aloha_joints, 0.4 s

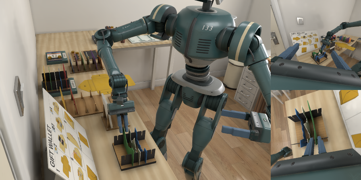R joints 74 35 -98 93 -107 43 4, 519 -58 89, 28 43 -86, 85 -53 0, 13. L joints 15 41 16 90 -60 85 -75, 469 318 315, 35 -93 -7, -92 -33 -19, 110. Torso joints 456. Base. Camera 1110 450 773, -67 -52 -53, -63 77 5
[0.264, 0.716, 0.285, 1.578, -1.054, 1.486, -1.302, 1.00, 1.295, 0.605, -1.709, 1.615, -1.863, 0.754, 0.076, 0.12, 0.456, 0.000, 0.000, 0.000]

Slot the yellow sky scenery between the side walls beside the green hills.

[0.263, 0.716, 0.285, 1.579, -1.054, 1.485, -1.303, 1.00, 1.369, 0.665, -1.697, 1.659, -1.763, 0.792, 0.022, 0.12, 0.456, 0.000, 0.000, 0.000]
